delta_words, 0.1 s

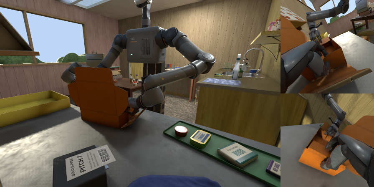R -275 265 718, 29 95 -8, 84 -29 -45, 53, tips 17 13 124, 27 81 125, 6 83 125, -16 82 121. L -70 296 649, -27 90 35, 86 39 -34, 0, tips 17 -34 108, 24 -52 109, 6 -45 63, -14 -43 55. Base. Camera 339, 0 27 96, 100 -1 0

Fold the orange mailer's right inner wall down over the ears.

R down 2 near 2 tipaway 1 tipleft 1 open 1t500500500i500500500m500500500r500500500 L right 2 down 9 tipaway 1t501492497i499509494m500500500r500500501 B500500500
